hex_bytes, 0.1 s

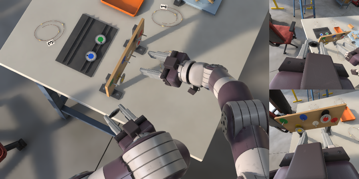R 47 1178 451, -80 47 37, 42 0 91, 50. L -48 1073 261, -56 47 68, 78 1 63, 37. Base. Camera 2160, 0 95 30, 100 0 0

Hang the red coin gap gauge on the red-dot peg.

83489481180080080077E800800800800800800B99800800800
